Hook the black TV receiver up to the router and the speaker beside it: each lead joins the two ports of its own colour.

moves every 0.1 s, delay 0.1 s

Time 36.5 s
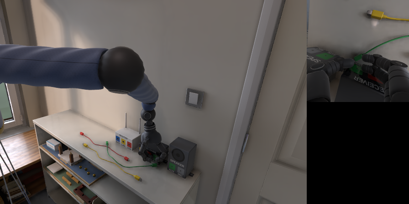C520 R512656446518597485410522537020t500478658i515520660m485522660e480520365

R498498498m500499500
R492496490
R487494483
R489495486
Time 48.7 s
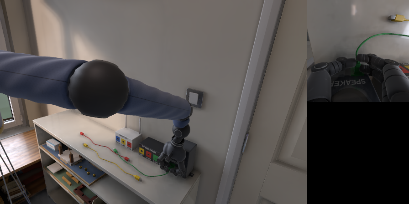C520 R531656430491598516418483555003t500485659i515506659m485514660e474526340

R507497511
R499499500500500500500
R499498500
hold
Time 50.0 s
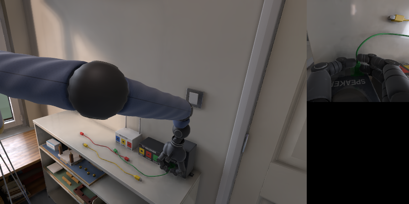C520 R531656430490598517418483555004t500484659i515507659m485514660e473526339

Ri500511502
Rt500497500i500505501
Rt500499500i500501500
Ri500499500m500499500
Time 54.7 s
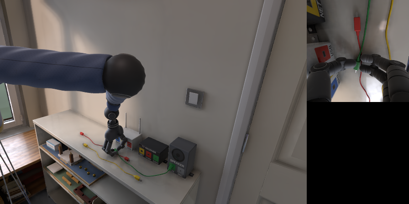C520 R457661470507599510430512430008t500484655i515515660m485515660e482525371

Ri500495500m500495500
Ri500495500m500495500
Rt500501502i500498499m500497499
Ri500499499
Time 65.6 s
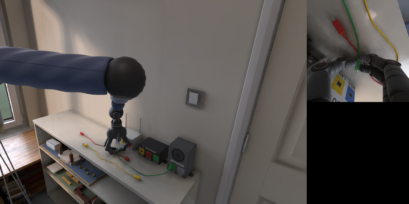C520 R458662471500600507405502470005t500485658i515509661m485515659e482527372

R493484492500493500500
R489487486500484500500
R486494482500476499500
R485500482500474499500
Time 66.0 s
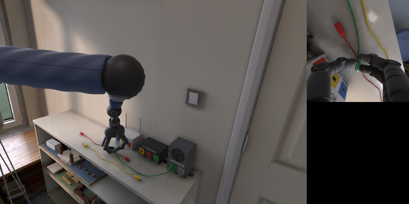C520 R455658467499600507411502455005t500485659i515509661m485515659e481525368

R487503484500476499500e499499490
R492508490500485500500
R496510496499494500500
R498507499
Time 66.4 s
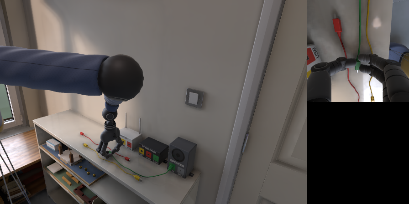C520 R450661462498600507427503431005t500485659i515509661m485515659e481525364

R499502500500500500500
hold
hold
Rt500521485i500482488m500484491
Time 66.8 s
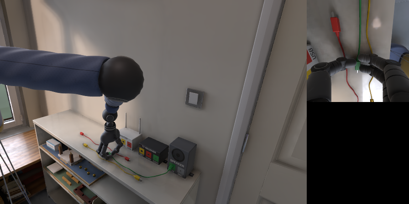C520 R450662462498600506428503431005t500485659i515509661m485515659e481526365

Rt500509494i500495494m500494496
Rt500493501i500510499m500506500
Rt500488501i500516500m500511501
Rt500487501i500517501m500511501
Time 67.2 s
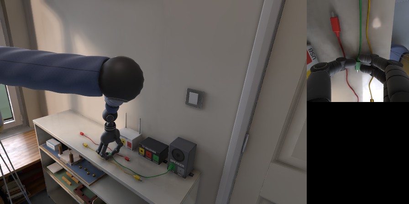C520 R450662462498600506428503431011t500482658i515514659m485518659e481526365

Ri500509501m500507501
Rt500498500m500502500
hold
Rt500501500
Ri500499500
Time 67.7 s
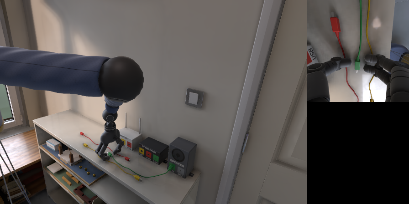C520 R450662462498600506428503431031t500473659i515526660m485526660e481526365

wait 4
R498496500
R498493500
R499491500500499499500
R499490499500496498500
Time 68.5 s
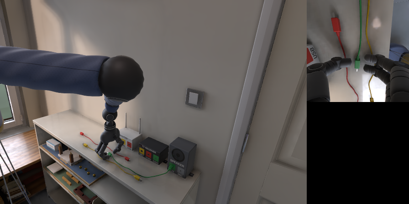C520 R450661462498600506428503431030t500473659i515525660m485526660e481525365

R499491499501495497500
R499492499501495497500
R499494499500495497500
R499496499500496498500
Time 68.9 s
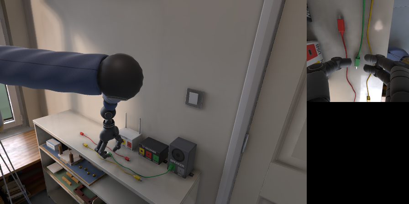C520 R450658461502600507433506426030t500473659i515525660m485526660e480524363

R499498500500497499500
hold
hold
hold
R499505500t500502499i500498499m500499499
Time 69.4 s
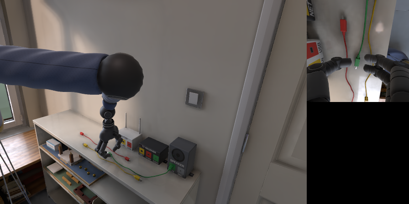C520 R451657461503600507436507423030t500473659i515525660m485526660e480524364

R500512500t500508496i500493497m500493497
R501514500t500502499i500498499m500498499
R500511499t500507497i500493498m500493498
R498506500t500499502i500501502m500500502
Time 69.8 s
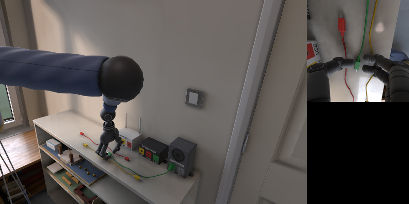C520 R451662461502600507436507424021t500478656i515521658m485522658e481526365

R498501500t500502500i500497500m500498500
Rt500497502i500503502m500502502
Ri500502502
Rt500501500i500500501m500499500
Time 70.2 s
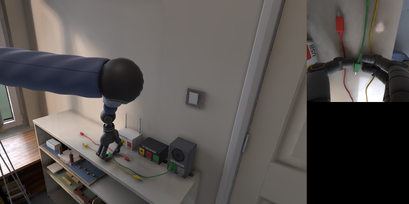C520 R451664461503600507436507423018t500479657i515519658m485521659e481527365

Rt500506498i500497500m500496499
Rt500513494i500491497m500490496
Rt500519489i500484492m500484492
Rt500519489i500483491m500483491
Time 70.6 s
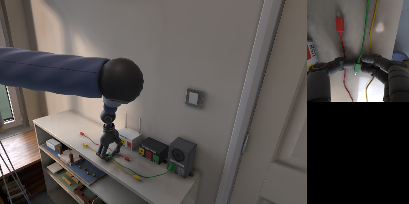C520 R451664461503600507436507423010t500484655i515516658m485517658e481527365

Ri500485493m500483492
Rt500518489m500482492
Rt500519488i500486493m500481491
Rt500520488i500485492
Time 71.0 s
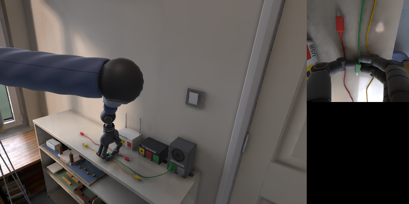C520 R451664461502600507436507424005t500486656i515511657m485516658e481527365

Rm500480490
hold
hold
hold
Rt500521486i500484491m500479489
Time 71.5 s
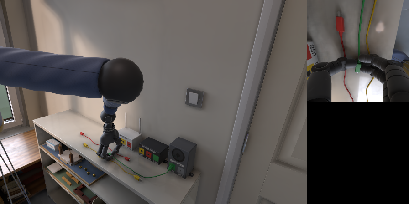C520 R451663461502600507436507424004t500487657i515511658m485516659e481527364

hold
hold
hold
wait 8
R501489499
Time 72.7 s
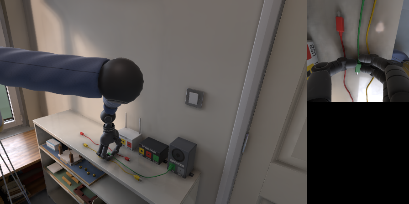C520 R451663461502600507436507423004t500487657i515511658m485516659e481527365

R503477499
R505462498
R508451496500501500500e495480480
R515447492501507499500e493479469
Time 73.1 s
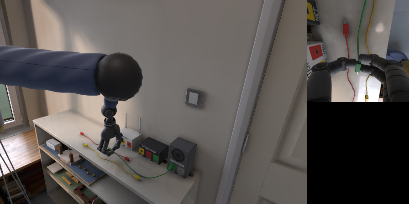C520 R453652460503600508436507424004t500487657i515511658m485516660e480523361

R521450487503515498500e490483462
R526460483504522497500e488489459
R527473481504526496500
R528479482503527496500
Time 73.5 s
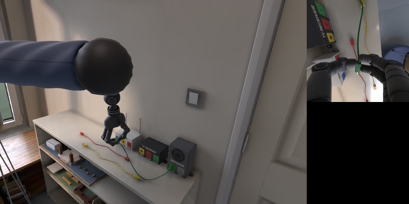C520 R463634454508599511420513442004t500487657i515511658m485516660e475516346

R529481484502527497500
R530489485500528499500
R532496486499528501500
R532506487499527505500e499501499
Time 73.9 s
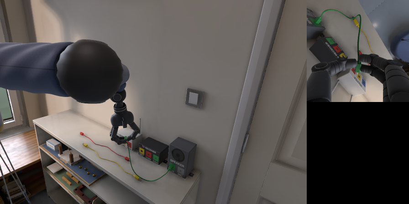C520 R476628447515598509403516480004t500487657i515510658m485516660e472516336

R532513488498527508500
R532520489499526510500
R532526490500525512500
R532528491502524513500
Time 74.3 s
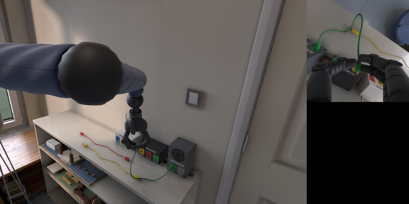C520 R491635441504600503402503519004t500487657i515510658m485516660e472517336

R531529492503523513500
R528531495504519511500
R524532499504515508500e503510509
R515526503502509504500
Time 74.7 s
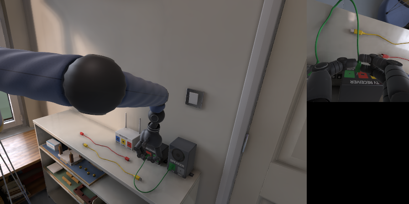C520 R503649438486599509414484548004t500487657i515510658m485516660e473523338

R508517505501504501500
R502508504
Rt500519487i500486492m500481490
Rt500516490i500488494m500483492
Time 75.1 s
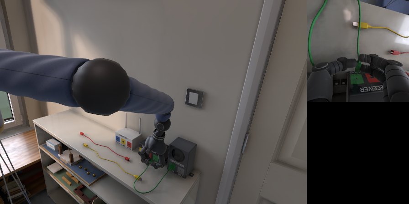C520 R507656439484598511417481553004t500487657i515510658m485516660e474525342

Ri500489494m500484492
hold
R499500502502500500500
R500500504503500501500
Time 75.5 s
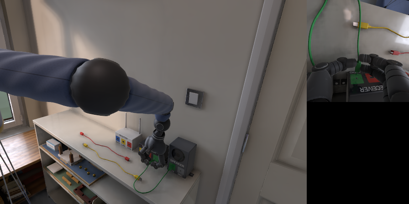C520 R507656440485598512417481553004t500486658i515510658m485516660e474525341

R501499504
R501498504
R501498505
R502498505
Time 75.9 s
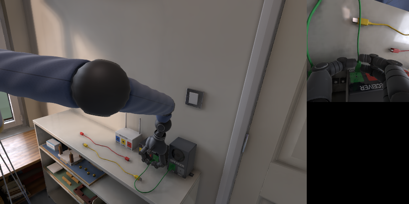C520 R508657441484598514418479552004t500486658i515510658m485516660e474525342

R502498504
R502498505t500517489i500488493m500483491
R502499505t500519487i500486492m500481490
R503499506t500521485i500484490m500479488
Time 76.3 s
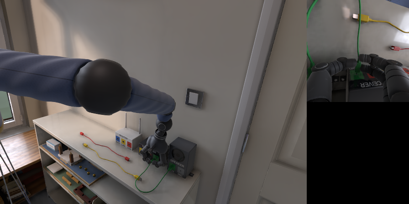C520 R509657443484598514418479552004t500486658i515510659m485516660e475526344

R504498507t500522485i500483490m500478488
R503499507
R504498508
R505498510
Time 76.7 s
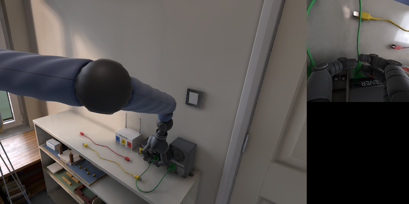C520 R510657444484598514418479552004t500487658i515510659m485516660e476526345

R506498512
R499499500
R498499500
hold
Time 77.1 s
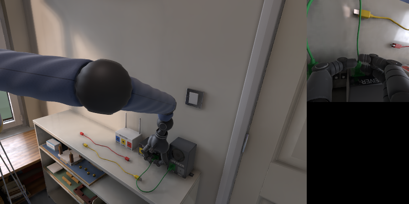C520 R511657444484598515417479552003t500487658i515510659m485516660e476526345

hold
hold
hold
R497499500
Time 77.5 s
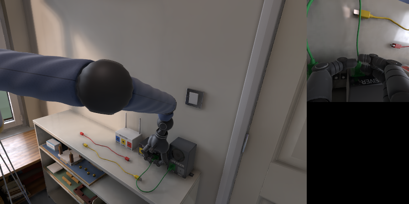C520 R511657444484598514418479552003t500487658i515510659m485516660e476526345

Rt500522484
Rt500516489i500489493m500483491
Rt500504496i500500498m500494496
Rt500495500i500508501m500502499
Rt500493501i500509502m500503500
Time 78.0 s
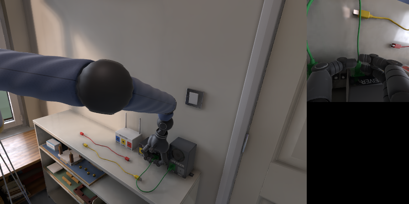C520 R510657445484598514417479552005t500486658i515511659m485516660e476526345

Rt500494501i500508502m500503500
Ri500504501
Rt500499500i500501500
Rt500501500i500499500m500499500
Rt500501500m500499500
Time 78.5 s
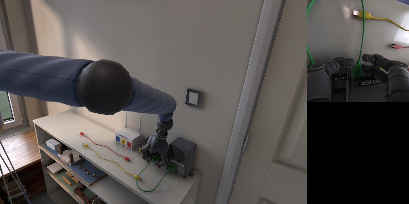C520 R510657444484598514418479552017t500480658i515519660m485519660e475526345

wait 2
R496489498
R493479496501502499500
R486475496501510497500
R478477497501519495500t500496500i500504500m500505500
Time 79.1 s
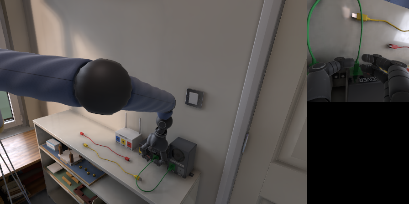C520 R509653444485598515418479553016t500480658i515519660m485518660e474525342

R473483500501524494500t500493500i500507500m500507500
R472489503500526493500
R473493506499527494500e496500492
R473494507498528494500e500498502
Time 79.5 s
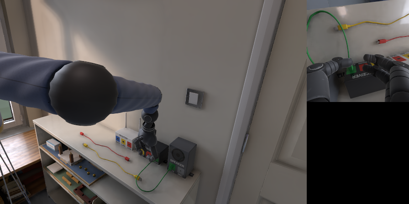C520 R499646444499598518438485577027t500474659i515524660m485524660e470525330

R474495508497528495500e505499512
R474497508497527497500e508499520
R475498509496527499500e511496529
R476499510496527501500
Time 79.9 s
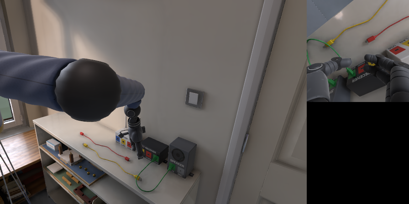C520 R489644447513598512473492596029t500473658i515525660m485525660e472524335

R477501511496527503500
R478503511496527505500
R479504512497527507500
R480506512498527507500
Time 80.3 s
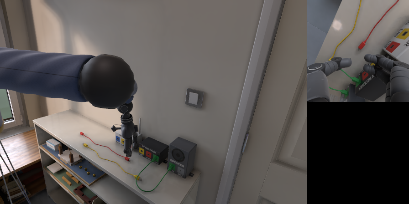C520 R480645452512599502514496599030t500473658i515525660m485525660e477524349

R482514510499523506500e506507522
R486521508499518504500e504508517
R491523505500511503500e502510510
R496519502
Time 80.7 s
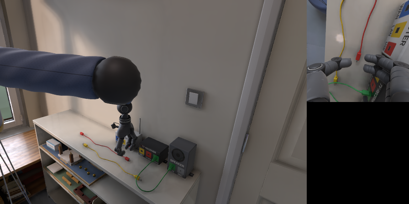C520 R473652456504600497546501589030t500473658i515525660m485525660e480526359

R499509500
hold
hold
hold
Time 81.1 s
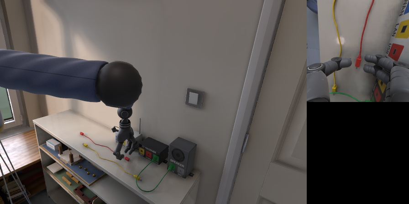C520 R472657457502600497550501587030t500473658i515525660m485525660e480528361

hold
R500504501502502498500t500503500i500499500m500499500
R500509503503503497500t500507498i500495498m500496499
R500510502503502497500t500512496i500492497m500492497
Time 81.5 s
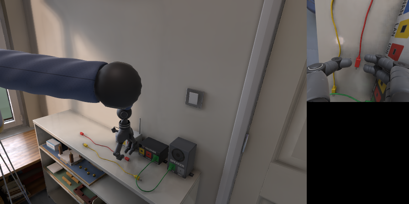C520 R472659457504600499551499586027t500475658i515525660m485525660e480529360

R499508501t500513494i500490495m500490495
R499505500t500509496i500493497m500492497
Rt500491504i500505503m500504503
Rt500486507i500507504
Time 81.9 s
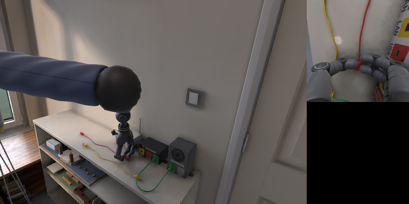C520 R472662458506600501552496586004t500488652i515515656m485515656e479531360

Rt500487508i500504503m500504503
Rt500490507
Rt500497504i500497500m500496500
Rt500503499i500495500m500495500
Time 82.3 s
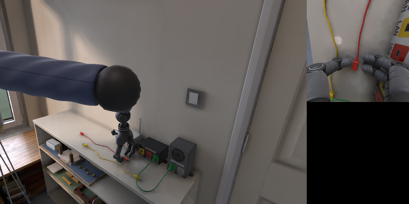C520 R472662458506600501552496585024t500474660i515520660m485520660e479531360

Rm500495500
R498497500i500495500m500495500
Ri500495500m500495500
Ri500495500m500495500
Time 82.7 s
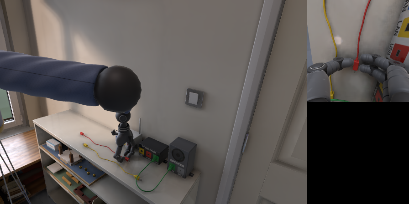C520 R472662458506600501552496586014t500477659i515515660m485514660e479531359

Ri500495500m500495500
Ri500495500m500495500
Rt500502500i500501500m500501500
Rt500511495i500495496m500495496
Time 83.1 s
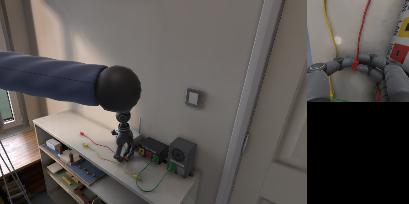C520 R472662458506600501552496586009t500478659i515509660m485509660e479531359

Rt500519489i500488492m500488492
Rt500523485i500483489m500481488
Rt500521486i500487492m500480487
Rt500522486i500492497m500475485
